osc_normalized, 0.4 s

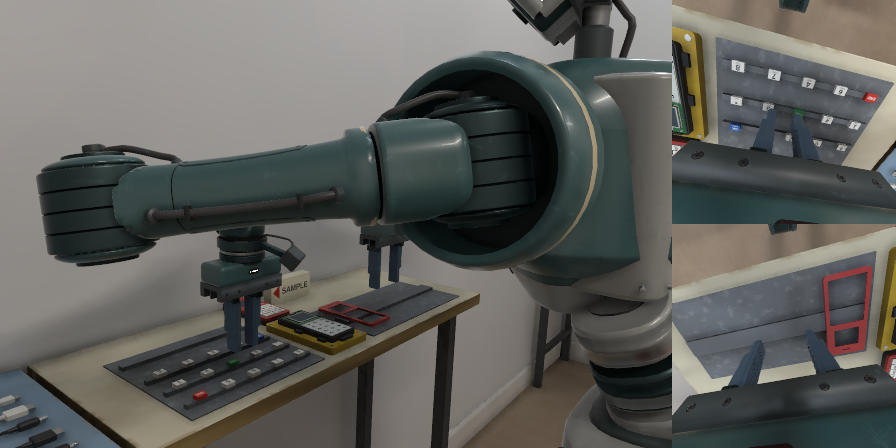R 424 -195 59, 0 0 -100, 0 100 0, 55. L 419 166 41, 0 0 -100, 0 100 0, 21. Base. Camera -149 642 341, 63 -76 -17, -76 -65 2

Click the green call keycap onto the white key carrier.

[0.000, 0.000, 0.000, 0.000, 0.000, 0.000, 0.00, -0.026, 0.105, -0.094, 0.000, 0.000, 0.000, 0.61, 0.000, 0.000, 0.000]
